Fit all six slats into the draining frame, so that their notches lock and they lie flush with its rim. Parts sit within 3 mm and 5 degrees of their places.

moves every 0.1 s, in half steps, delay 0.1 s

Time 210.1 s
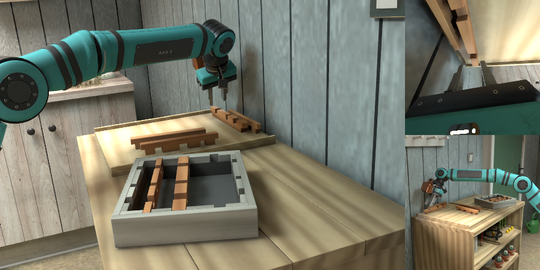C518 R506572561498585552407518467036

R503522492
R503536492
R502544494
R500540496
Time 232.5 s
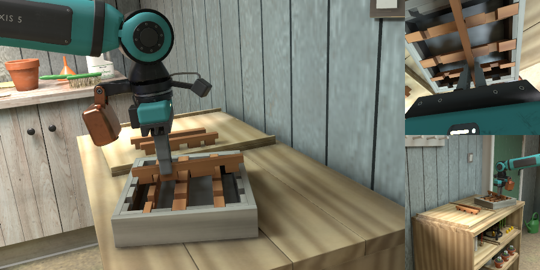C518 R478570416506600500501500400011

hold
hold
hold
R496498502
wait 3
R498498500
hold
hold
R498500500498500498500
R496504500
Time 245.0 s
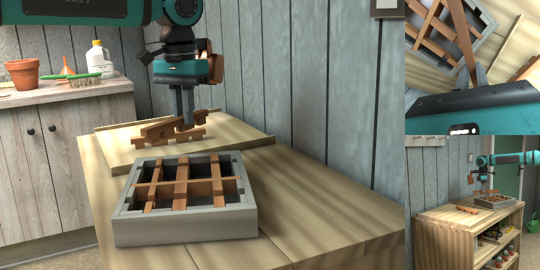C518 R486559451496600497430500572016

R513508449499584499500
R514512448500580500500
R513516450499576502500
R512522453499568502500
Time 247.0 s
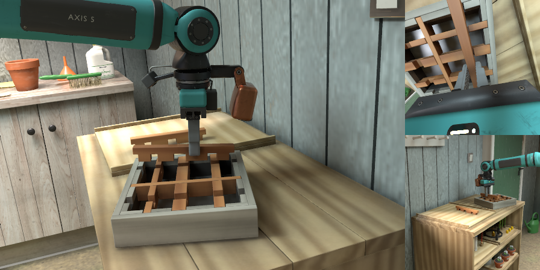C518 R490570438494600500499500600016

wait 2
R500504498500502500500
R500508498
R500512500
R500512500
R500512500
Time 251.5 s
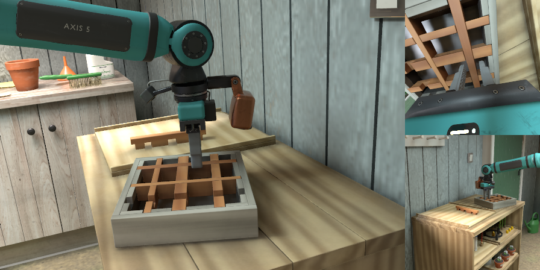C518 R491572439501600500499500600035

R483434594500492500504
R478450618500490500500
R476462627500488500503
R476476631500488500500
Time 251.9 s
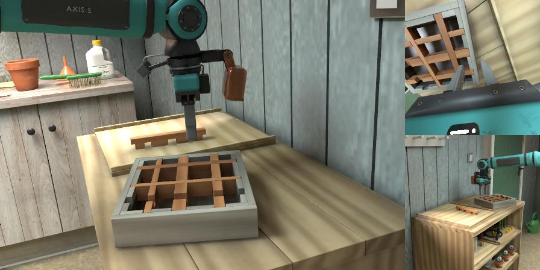C518 R488563456501600499494501600042

R476484633502488500500
R476490633502488500500
R475496634502488502500
R477502634502488500500
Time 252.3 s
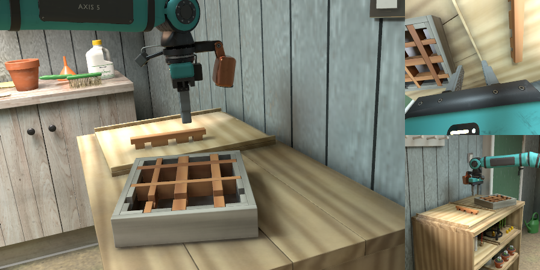C518 R485562477501600500487501599042

R477510632502488500500
R478516622502490500500
R480524608500492500500
R483532584500494500500
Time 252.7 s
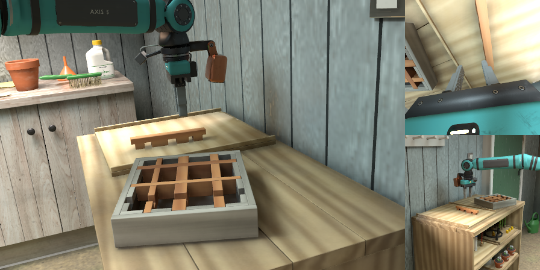C518 R481565500501600499481501598042

R487540561
R493538533502498500500
R497532516
R499518504
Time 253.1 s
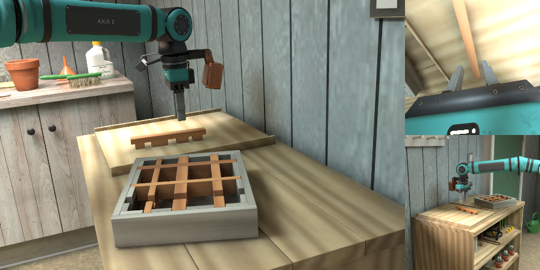C518 R480571506501600500480500598042

hold
R498500498
hold
hold
hold
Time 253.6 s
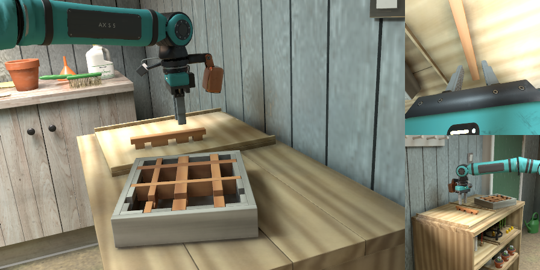C518 R480572506500600500480500598042

hold
R499496496
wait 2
R499510496
R499524494
R499540494
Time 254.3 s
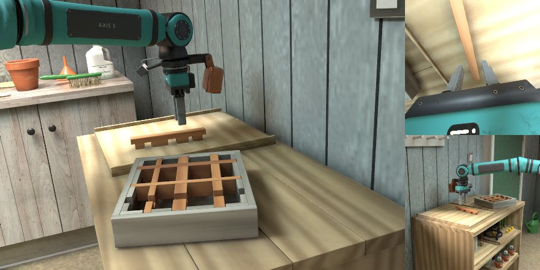C518 R480574506500600500480500598042

R499546496
R498542498
R498534498
R498520498
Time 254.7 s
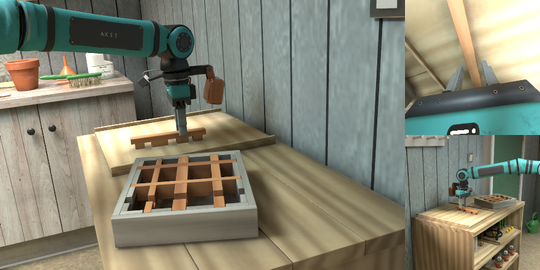C518 R480581506500600500480500598042

hold
hold
R498498498500500500460
R498496498500500500460
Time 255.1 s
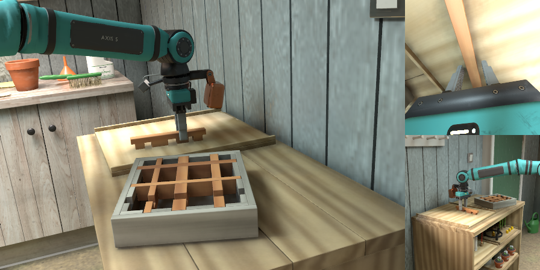C518 R480582506500600500480500598022

R498496498500500500471
hold
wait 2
R500478498
R501456496500498500500
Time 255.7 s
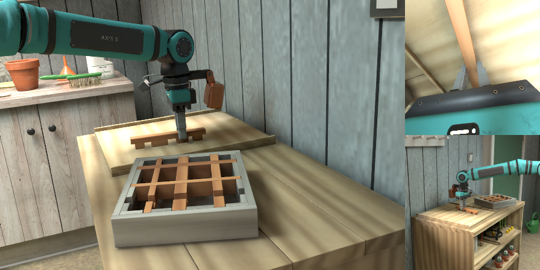C518 R480581506500600500480500598021

R500424488500492500500
R498404473500482502500
R497406440502460502500
R496420408500440502500
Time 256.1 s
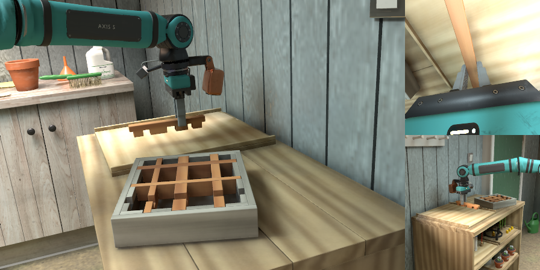C518 R480569502500600500471500596021

R497444386499424502500
R498458383499418502500
R497474387499416502500
R497480393499416502500
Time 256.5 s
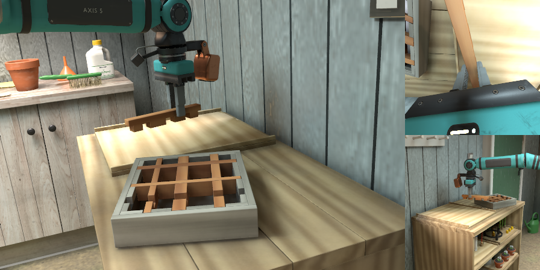C518 R480562485499600500433500575021

R496484397499416501500
R495486400499416501500
R497488405498414501500
R498490406498414501500
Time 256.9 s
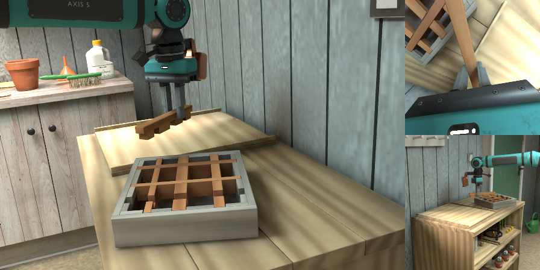C518 R479560467499600499405499530021

R499492408497414499500
R497494408498416499500
R497494410498416498500
R497494410498416500500
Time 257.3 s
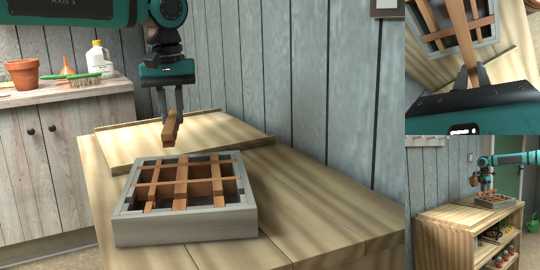C518 R479559453501600498401500483021

R498496409498416500500
R498498409498416500500
R497500408498416499500
R497500407496416498500
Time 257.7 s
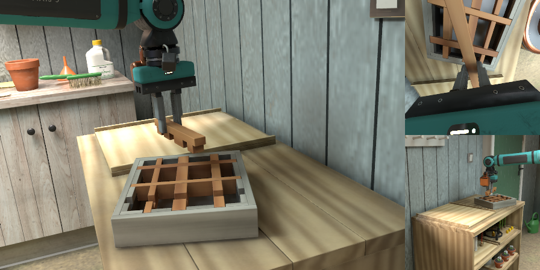C518 R479559440502600498416500445021

R499502403497414498500
R498504399497414497500
R496506394499416499500
R497510391499418498500
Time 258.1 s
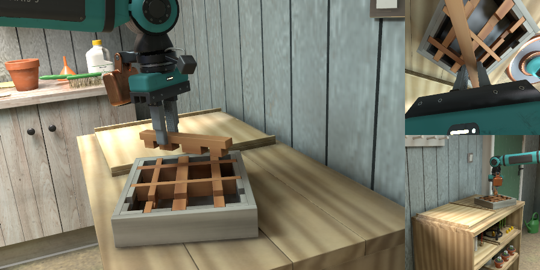C518 R479560424504600498451500413021

R495514390499422498500
R496520393498430496500
R496530409499442496500
R497538429498456498500
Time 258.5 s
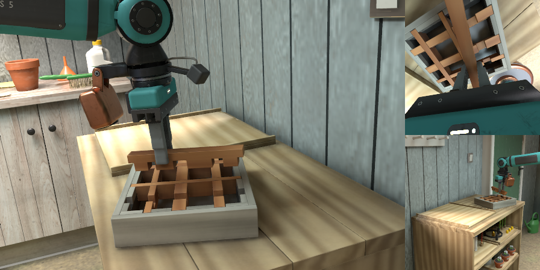C518 R479563407506600501489501401021

R497540456498472498500
R499536478
R498524492
R498510498500500500500
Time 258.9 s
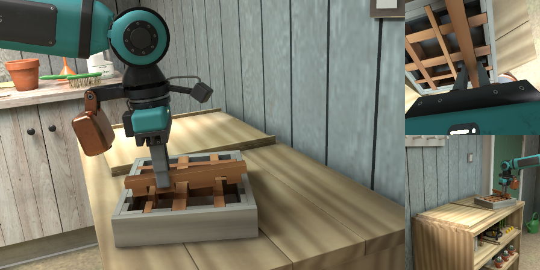C518 R479570402506600500502500400021

hold
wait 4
R498498502
R496498504
hold
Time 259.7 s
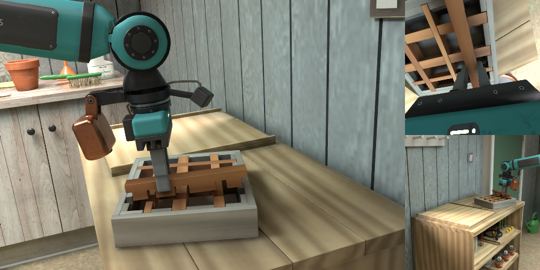C518 R479570402506600500501500400021

hold
R498498500
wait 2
R498500500
R496504500
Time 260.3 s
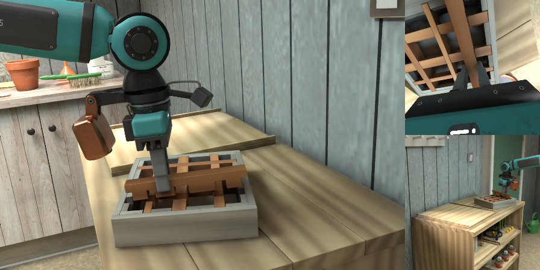C518 R479571402506600500501500400021

R494508500498500498500
R496512500
R496512500
R498512500
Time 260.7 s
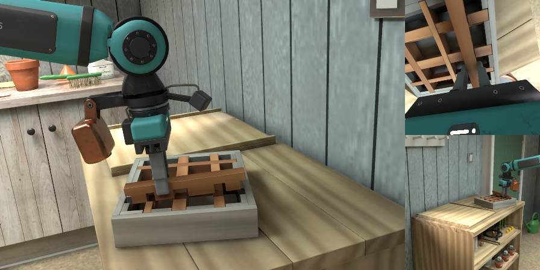C518 R478573402506600500501500400021

R498512500
R498512500
R498512500
R496508500500500502500
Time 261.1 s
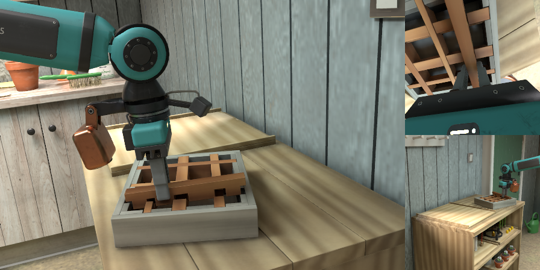C518 R478575402506600500501500400021

R494506500
R492504500500500504500
R490506500500500504500
R492508500500500506500
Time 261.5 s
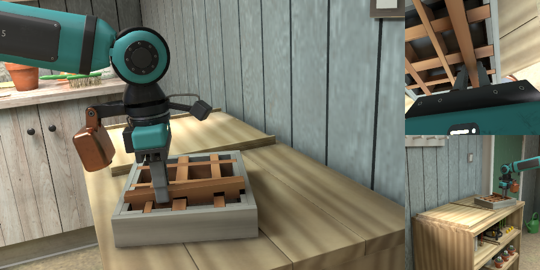C518 R477576402505600500501500400021

R494506500
R496510500500500506500
R496510500
R498512500500500504500
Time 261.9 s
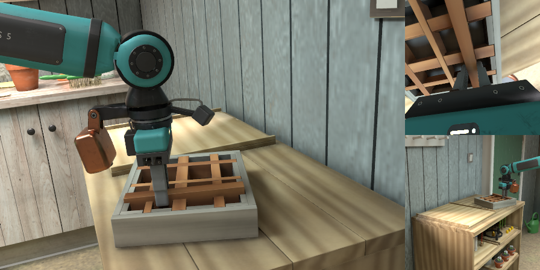C518 R477578402502600500501500400021

R498510500
R498510500500500502500
R498508500
R498506500
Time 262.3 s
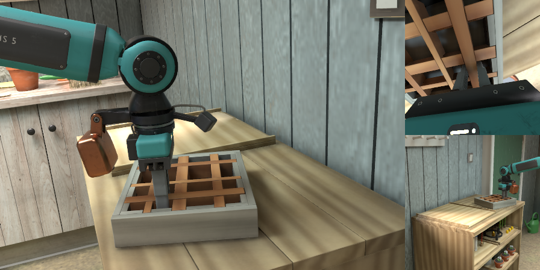C518 R477579402500600500501500400021

R498504500500500500500
hold
hold
R498498500
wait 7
R498498500500500500512
hold
hold
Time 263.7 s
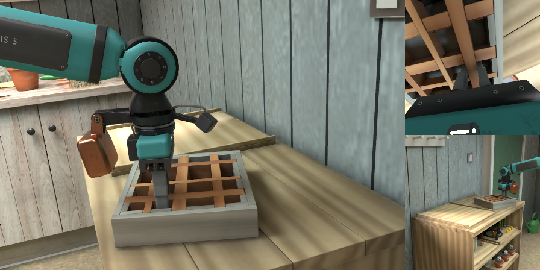C518 R477579402500600500501500400033

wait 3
R498484500
R500470500500500500519
R500442500
R498420500500500500540
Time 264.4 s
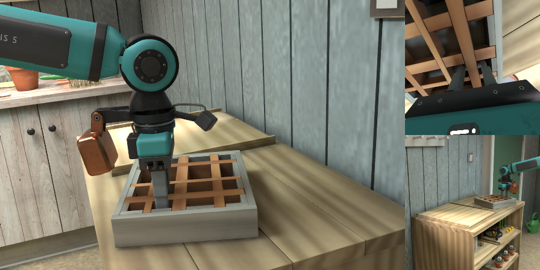C518 R477577402500600500501500400052

R498400500
R498392498500500500537
R498400500
R498412500
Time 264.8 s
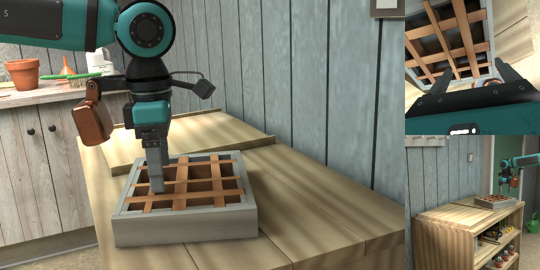C518 R477562402500600500501500400110

R498432500
R498448500
R498468500
hold
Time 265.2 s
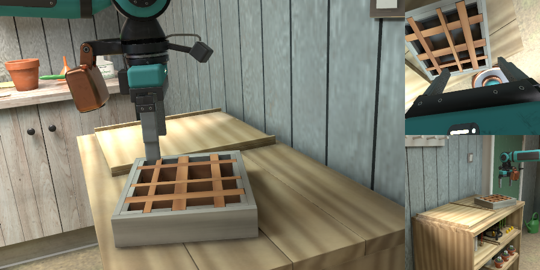C518 R478551402500600500501500400110

hold
hold
hold
hold
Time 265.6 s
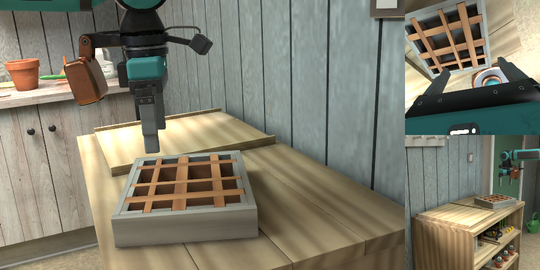C518 R477550402500600500501500400110

hold
hold
hold
hold
